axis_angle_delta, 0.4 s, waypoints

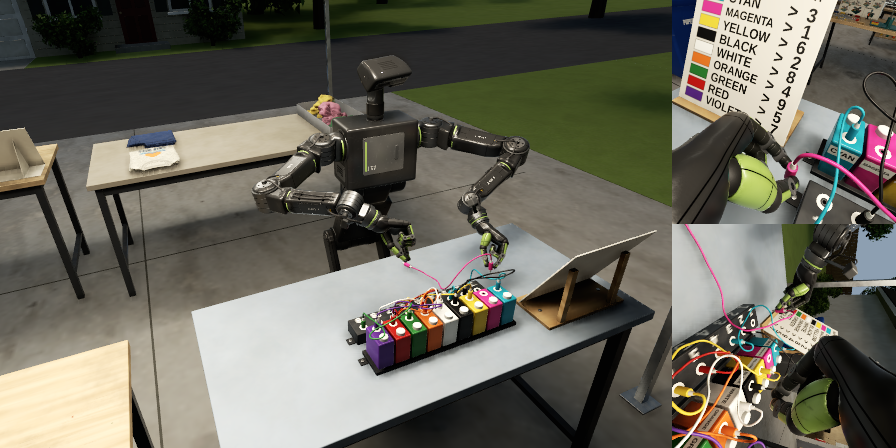R 564 -137 219, 67 19 -71, -27 96 0, 0, tips 14 38 123, 19 49 125, 6 44 68, -10 41 61, -21 40 55. L 555 169 108, 50 -46 -73, -68 -73 0, 2, tips 15 -35 124, 16 -59 125, 7 -45 63, -10 -42 57, -22 -42 52. Base. Camera 1524 -659 935, -83 27 -49, 33 94 -4

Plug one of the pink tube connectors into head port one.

right position: 0.0 0.0 -0.1; rotation: -0.58 0.74 0.33 0.1; thumb: 0.0 0.4 -0.1; index: 0.0 0.2 0.0; middle: 0.0 0.0 0.0; ring: 0.0 0.0 0.1; little: 0.0 0.0 0.1
left position: 1.4 -3.5 -2.8; rotation: -0.20 -0.20 0.96 1.6; gripper: 0.0; thumb: 0.1 -0.6 -0.2; index: 0.1 0.6 -0.2; middle: 0.0 0.0 0.0; ring: 0.0 0.0 -0.1; little: 0.1 0.1 0.0
base: 0.0 0.0 0.0
